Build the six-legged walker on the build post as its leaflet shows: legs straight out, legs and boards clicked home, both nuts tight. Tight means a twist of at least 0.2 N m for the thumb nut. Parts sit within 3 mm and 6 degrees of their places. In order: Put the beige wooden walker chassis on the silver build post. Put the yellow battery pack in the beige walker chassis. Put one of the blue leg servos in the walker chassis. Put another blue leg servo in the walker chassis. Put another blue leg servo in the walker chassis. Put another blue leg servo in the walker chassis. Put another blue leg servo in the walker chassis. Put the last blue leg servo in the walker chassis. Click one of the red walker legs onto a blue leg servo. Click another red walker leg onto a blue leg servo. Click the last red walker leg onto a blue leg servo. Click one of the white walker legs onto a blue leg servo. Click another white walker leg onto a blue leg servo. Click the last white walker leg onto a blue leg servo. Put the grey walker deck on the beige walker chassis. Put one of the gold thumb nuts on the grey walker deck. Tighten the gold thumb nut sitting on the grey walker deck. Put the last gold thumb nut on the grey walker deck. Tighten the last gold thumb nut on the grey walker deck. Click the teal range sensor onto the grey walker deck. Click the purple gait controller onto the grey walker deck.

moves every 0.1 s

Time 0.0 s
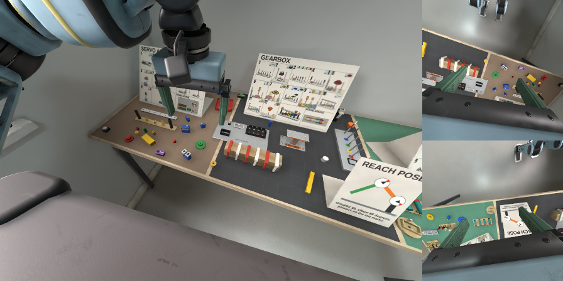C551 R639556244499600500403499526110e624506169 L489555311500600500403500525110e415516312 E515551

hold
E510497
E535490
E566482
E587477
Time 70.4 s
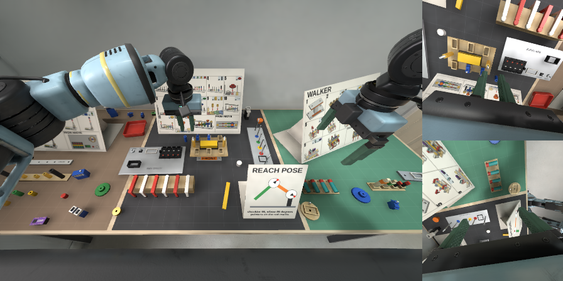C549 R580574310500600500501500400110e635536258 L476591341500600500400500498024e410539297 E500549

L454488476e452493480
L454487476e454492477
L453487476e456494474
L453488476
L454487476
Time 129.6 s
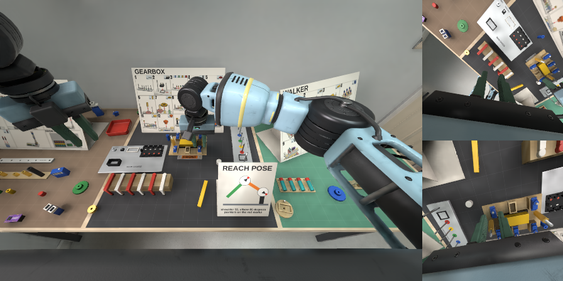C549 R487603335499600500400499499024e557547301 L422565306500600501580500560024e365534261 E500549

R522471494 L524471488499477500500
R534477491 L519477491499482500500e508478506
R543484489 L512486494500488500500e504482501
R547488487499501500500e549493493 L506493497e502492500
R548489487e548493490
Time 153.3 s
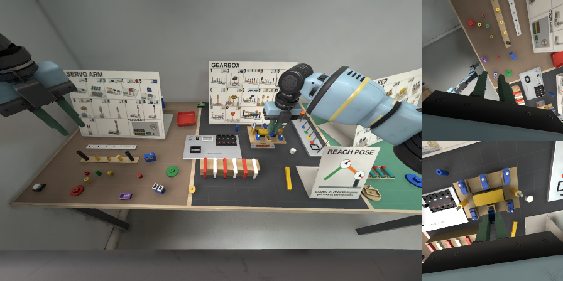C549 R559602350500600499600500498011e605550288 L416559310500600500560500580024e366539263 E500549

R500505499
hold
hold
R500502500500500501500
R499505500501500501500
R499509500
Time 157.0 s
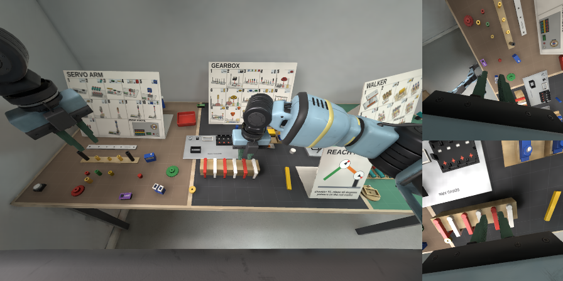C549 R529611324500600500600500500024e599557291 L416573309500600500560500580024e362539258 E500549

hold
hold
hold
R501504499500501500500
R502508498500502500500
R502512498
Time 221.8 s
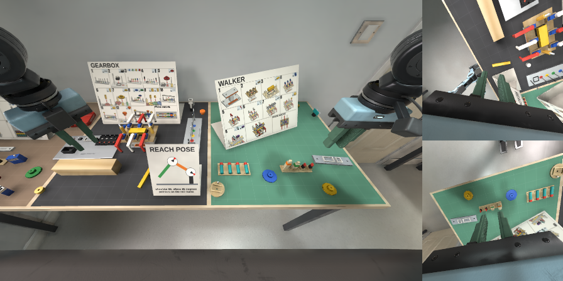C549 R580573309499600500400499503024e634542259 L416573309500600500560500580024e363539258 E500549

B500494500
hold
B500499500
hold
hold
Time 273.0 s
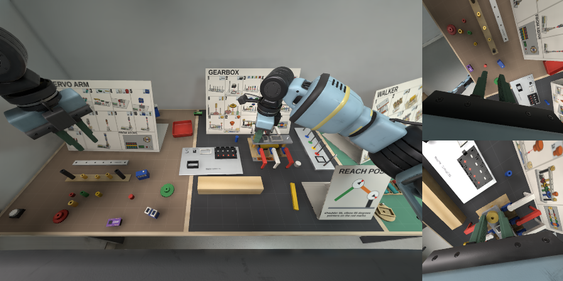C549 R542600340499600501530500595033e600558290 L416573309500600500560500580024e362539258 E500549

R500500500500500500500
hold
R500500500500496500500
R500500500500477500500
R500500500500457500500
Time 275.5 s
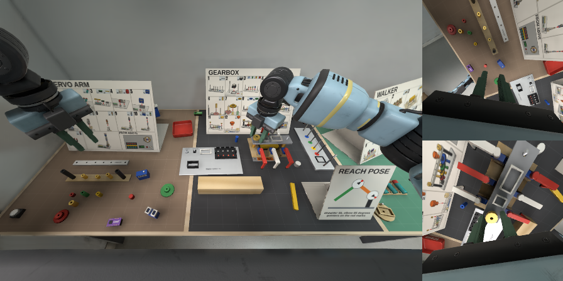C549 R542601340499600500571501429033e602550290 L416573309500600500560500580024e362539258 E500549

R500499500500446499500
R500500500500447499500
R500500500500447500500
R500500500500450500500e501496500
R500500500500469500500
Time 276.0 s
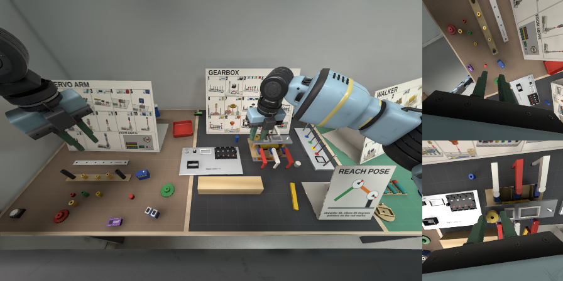C549 R542600340499600500598501522033e602549291 L416574309500600500560500580024e362539258 E500549

R500500500500489500500
hold
hold
R500500500500501500480
hold
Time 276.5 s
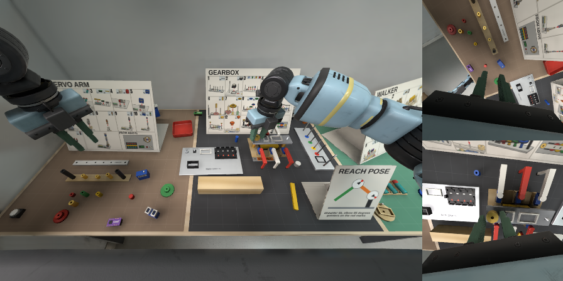C549 R542600340499600500595501531026e602549291 L416573309500600500560500580024e362539258 E500549

hold
hold
R500500500500503500500
R500500500500521500500
R500500500500540500500
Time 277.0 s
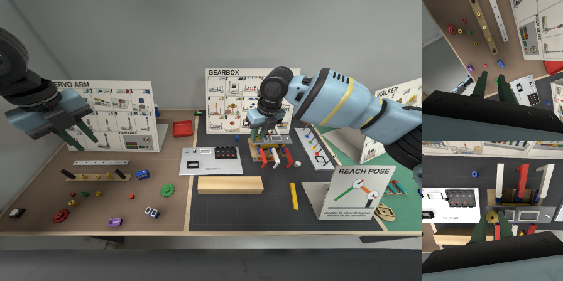C549 R542600340499600500598501518025e602549291 L416573309500600500560500580024e362539258 E500549

R500500500500548500500
R500500500500550501500e502500499
R500500500500550501500
R500500500500550501500
R500500500500550500500
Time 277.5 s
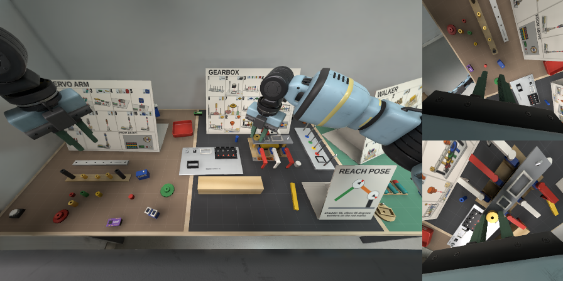C549 R542600340499600500572501431025e601550291 L416573309500600500560500580024e362539258 E500549

R501500500500550500500e500500500
R501500500500550501500
R501500499500550501500
R501500499500550500500
R501500499500550500500e500500500
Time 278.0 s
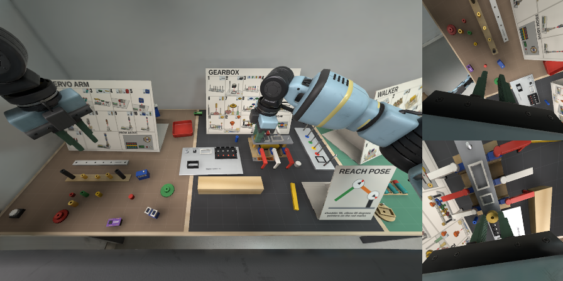C549 R542600340499600501485501401025e601552290 L416573309500600500560500580024e362539258 E500549

R501500499499549500500
R501500499499549501500
R501500498499550501500
R501500498499550501500e500501500
R500500498499550501500
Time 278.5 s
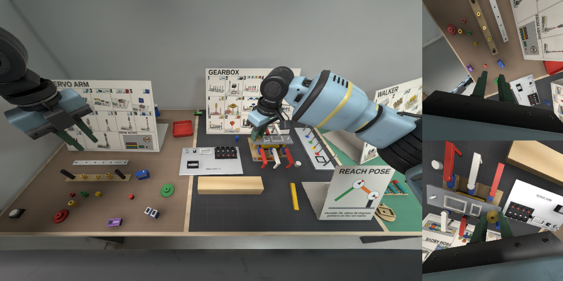C549 R542600340499600502411500454025e601553290 L416573309500600500560500580024e362539258 E500549

R500500498499550501500
R500500498499550501500
R500500498499550501500e500500500
R499500499499550501500
R499500499499546500500
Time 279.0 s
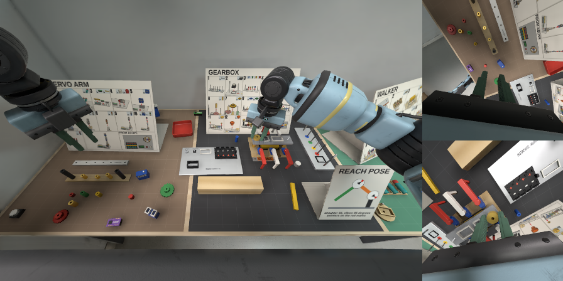C549 R542600340499600501411499546024e601554290 L416573309500600500560500580024e362539258 E500549

R500500500500528500500
R500500500500510500500
R500500499500503500500
hold
hold
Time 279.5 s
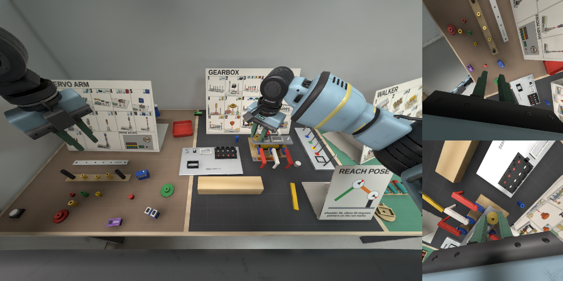C549 R542600340499600501426498567023e601555290 L416573309500600500560500580024e362539258 E500549

R500500499499513500500
R500500499499523500500
R501500499500517500500
hold
hold
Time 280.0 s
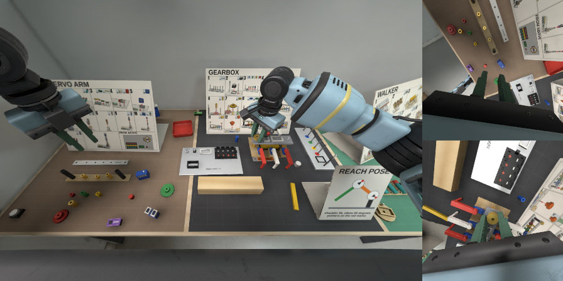C549 R542600340499600501441498581023e601556290 L416573309500600500560500580024e362539258 E500549

R501500499499502500515
R501500499499502500511
hold
R500500500
hold
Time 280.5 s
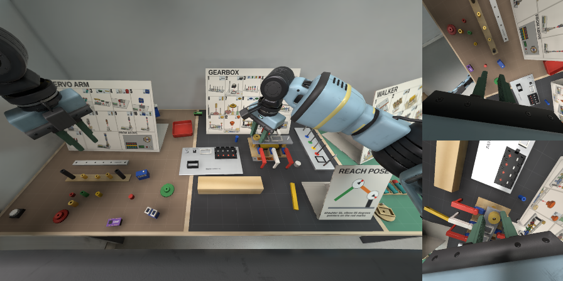C549 R542600340499600501443499582034e601556290 L416573309500600500560500580024e362539258 E500549

R500496500500499500500
R502491498
R509484493500496500500
R517479487500493500500e518488491
R525477480500489500500e525487486
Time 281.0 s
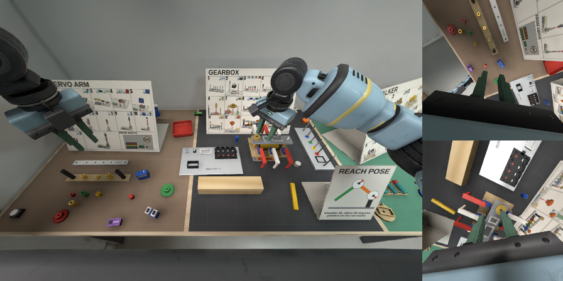C549 R547592336499600501436499577034e605553288 L416573309500600500560500580024e362540258 E500549

R532478474500485500500e532489479
R535479471499484500500
R536479471499484500500
R536479471499483500500
R537479471499483500500
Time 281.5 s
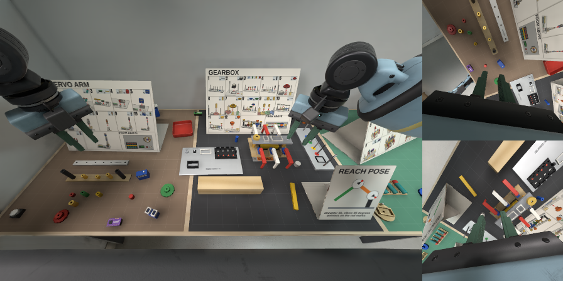C549 R567581320499600501415499553034e623548274 L416573309500600500560500580024e362539258 E500549

R535480472499484500500
R532482474499486500500
R524486481500489500500
R515491488500493499500
R507496494
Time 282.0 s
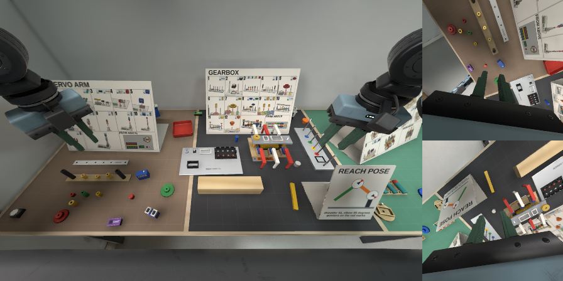C549 R580573309499600500406499535034e633544260 L416573309500600500560500580024e362539258 E500549

R502499499499499500500
hold
hold
hold
B500499500
R500500500 B501497500
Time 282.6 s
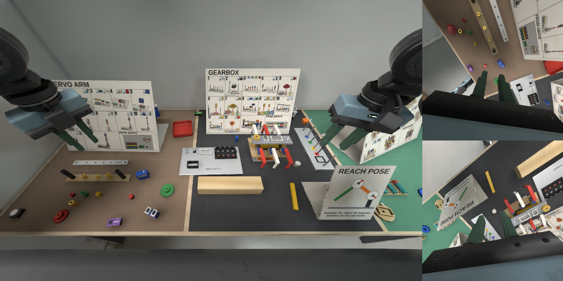C549 R580573309499600500406499535034e634544260 L416573309500600500560500580024e362539258 E500549

B501495500
B502493500
B502491500
B503489500
B504487500
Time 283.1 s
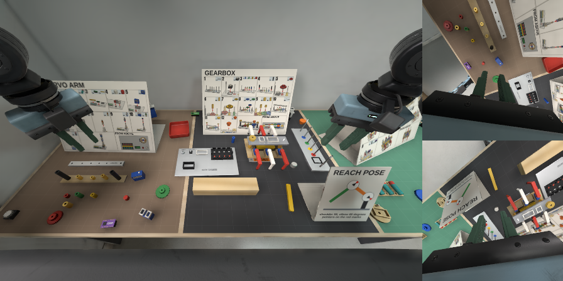C549 R580573309499600500406499535034e633544260 L416573309500600500560500580024e362539258 E500549

B504486500
B504484500
B505482501
B505480501
B506478500
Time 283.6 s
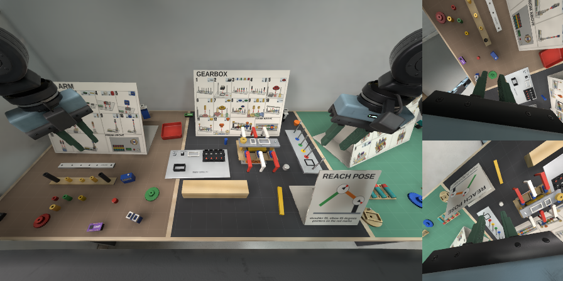C549 R580573309499600500406499535034e632544259 L416573309500600500560500580024e361539258 E500549

B506477500
B506475500
B507473500
B508472500
B508471501
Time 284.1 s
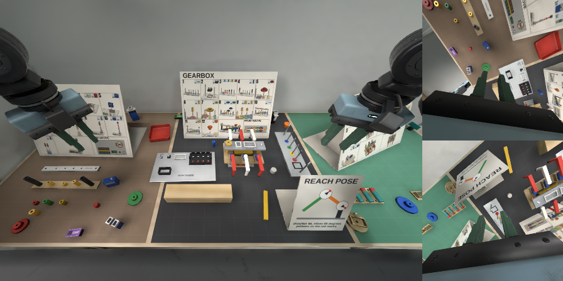C549 R580573309499600500406499535034e632544259 L416573309500600500560500580024e361539258 E500549

B508470501
B508468500
B509467500
B509466501
B509465501
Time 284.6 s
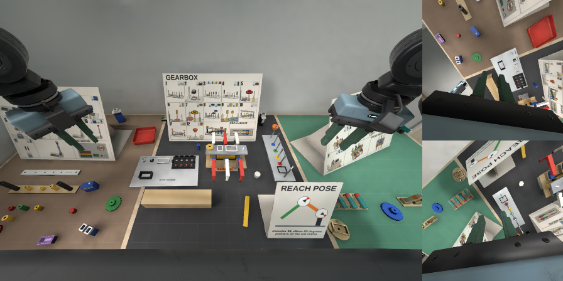C549 R580573309499600500406499535034e632544259 L416573309500600500560500580024e360539258 E500549

B509464500
B510463500
B510462501
B510462501
B510461500
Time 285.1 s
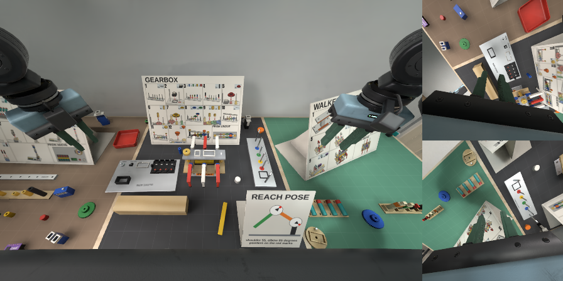C549 R580573309499600500406499535034e631544259 L416573309500600500560500580024e360539258 E500549

B511461500
B511461501
B510460501
B510460500
B511460500
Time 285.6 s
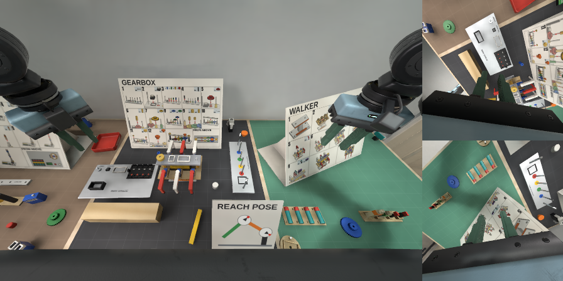C549 R580573309499600500406499535034e631544259 L416573309500600500560500580024e360539258 E500549

B511460500
B510460501
B510461501
B511461501
B511461500
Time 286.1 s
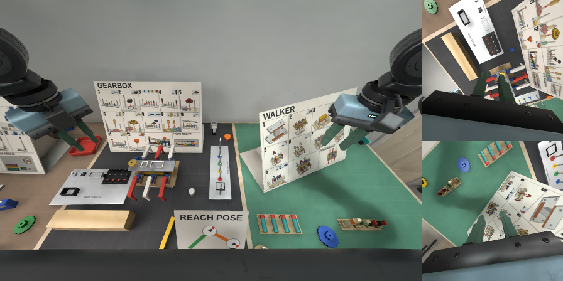C549 R580573309499600500406499535034e634544260 L416573309500600500560500580024e362540259 E500549

B510462500
B510463500
B509463501
B509464501
B509465500
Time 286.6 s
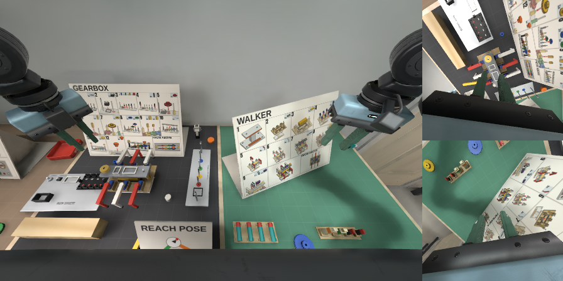C549 R580573309499600500406499535034e632544259 L416573309500600500560500580024e360539258 E500549

B509466500
B509467501
B509468501
B508469500
B508471500
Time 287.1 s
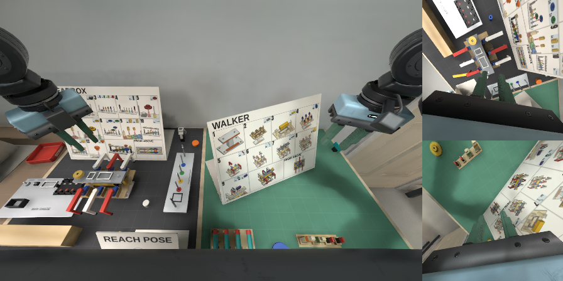C549 R580573309499600500406499535034e634544260 L416573309500600500560500580024e362539258 E500549

B507472500
B507474500
B507475500
B506477501
B505479501
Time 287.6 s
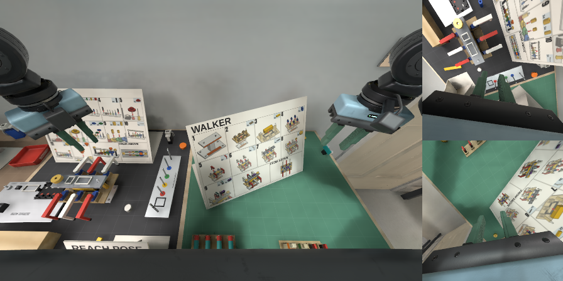C549 R580573309499600500406499535034e632544259 L416573309500600500560500580024e361539258 E500549

B505480500
B505482500
B505484500
B504485500
B503487500
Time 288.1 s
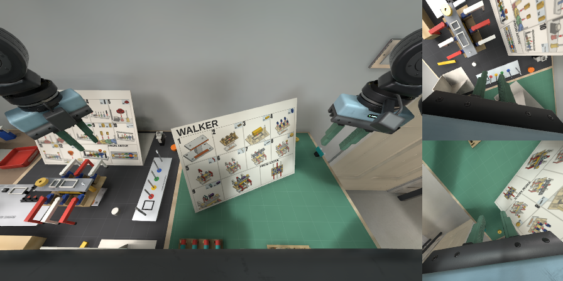C549 R580573309499600500406499535034e633544259 L416573309500600500560500580024e362539258 E500549

B503490500
B502492500
B502493500
B501495500
B501497500
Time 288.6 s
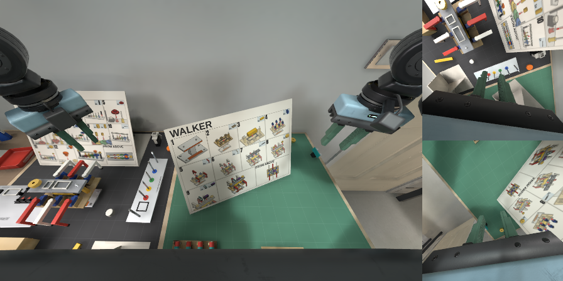C549 R580573309499600500406499535034e633544260 L416573309500600500560500580024e362539258 E500549

hold
hold
hold
hold
R513504499500500500504
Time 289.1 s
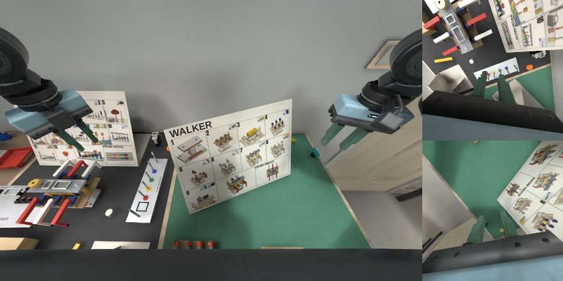C549 R581574309499600500406499534034e634544260 L416573309500600500560500580024e362539258 E500549

R524509501
R521516515500497500500
R512521531500494500500
R508524541500492499500
R507526544500491499500
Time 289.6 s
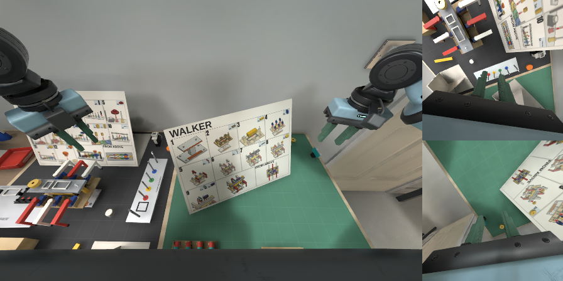C549 R589584323499600499403499526038e633548260 L416573309500600500560500580024e362539258 E500549

R508526545501491499500
R508526545501492499500e482505524
R508526545500491499500e478505527
R508526545501491499500e476507527
R507528543501492499500
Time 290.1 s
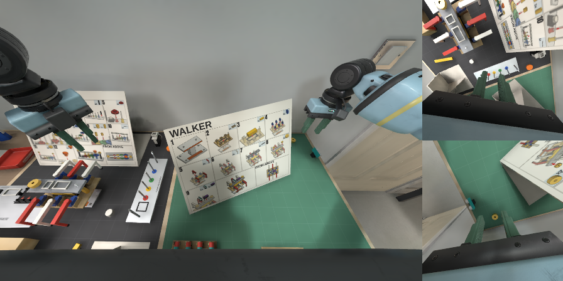C549 R594598348500600499400500510038e622552275 L416573309500600500560500580024e362539258 E500549

R507528539501493500500
R505529529501494500500
R503528519501496499500
R501522509
R500514503
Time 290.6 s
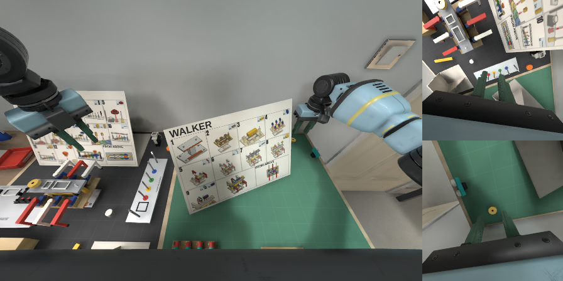C549 R596611359500600500400500502038e611557283 L416573309500600500560500580024e362539258 E500549

hold
R500501500
R500500500
hold
R500501500
R500505501
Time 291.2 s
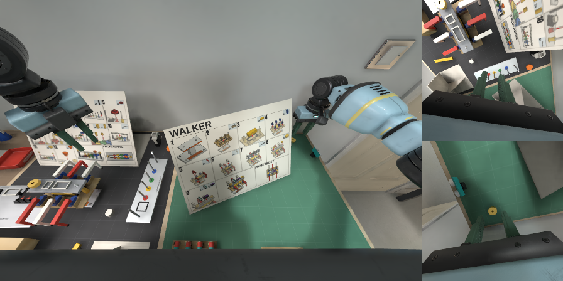C549 R596613359500600500400500502038e611558283 L416573309500600500560500580024e362539258 E500549

R500511503
R501519505500499501500
R502526506
R501527505
R501524503500500500500
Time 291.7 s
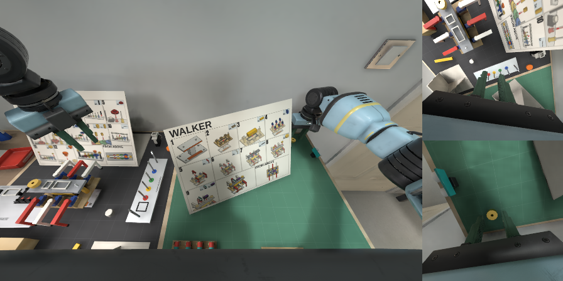C549 R596625362499600500400499502038e606562285 L416573309500600500560500580024e362539258 E500549

R501517502
R501510501
R500505500500500500500
hold
hold
R499499500500500500477
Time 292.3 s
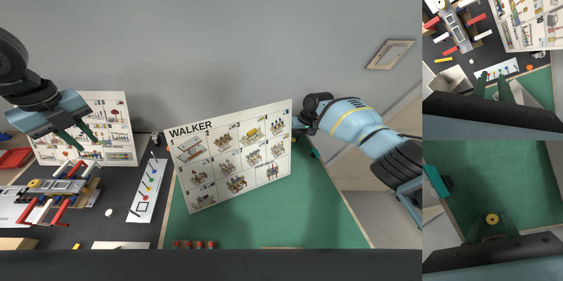C549 R596629362499600500400499502038e604564286 L416573309500600500560500580024e362539258 E500549

hold
R500500500
hold
R501500500
R501497500
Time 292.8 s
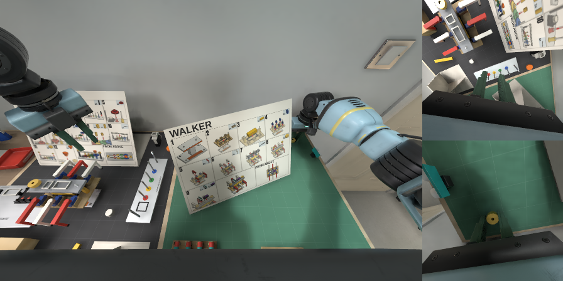C549 R597629362499600500400499502025e604564286 L416573309500600500560500580024e362539258 E500549

R500492500
R499484500
R500478500e506487500
R500473501
R500471500
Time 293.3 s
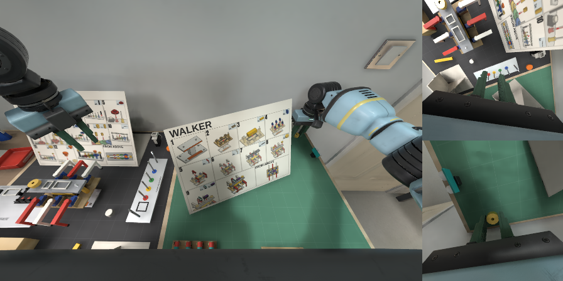C549 R596618362499600500400499502025e606559286 L416573309500600500560500580024e362539258 E500549

R499471500
R500471500
R502473498
R504478494
R506485487
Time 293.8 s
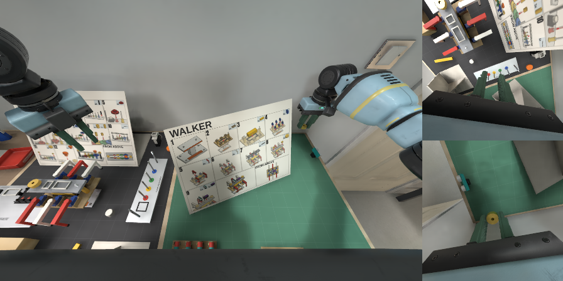C549 R597604360499600500400499501025e610554285 L416573309500600500560500580024e362539258 E500549

R509492481
R512497477
R513499475
R514500474
R513500474e522497476
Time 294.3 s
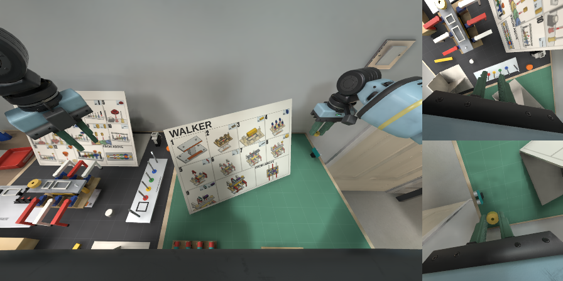C549 R604603347499600500400499501025e622554274 L416573309500600500560500580024e362539258 E500549

R507496474
R500490473
R490483471
R481476470
R475472470500500501500
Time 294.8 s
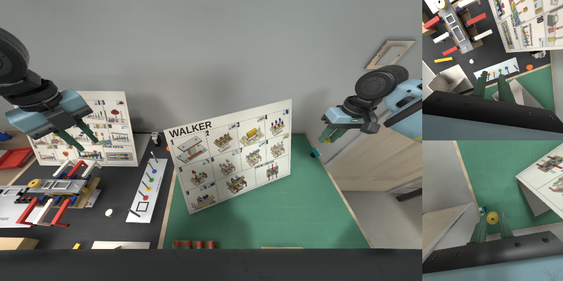C549 R600594331499600500400499501025e631551262 L416574309500600500560500580024e362540258 E500549

R473471469
R472470469
R472470470
R473471471e502489498
R475473474e501489500
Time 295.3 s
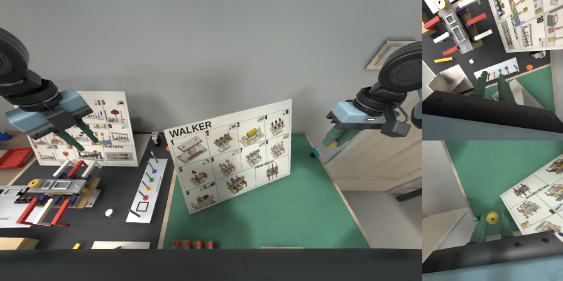C549 R585579314499600501400499501025e634547258 L416574309500600500560500580024e362540258 E500549

R481480480
R488487487
R494493494
hold
hold
hold
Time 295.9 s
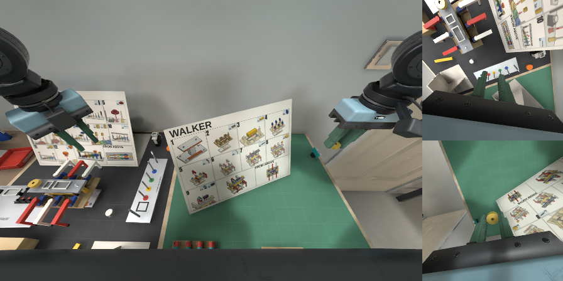C549 R581574309499600500400499501025e634544259 L416574309500600500560500580024e362539258 E500549

B500501500
B499503500
B497506500
B495510500
B493513500
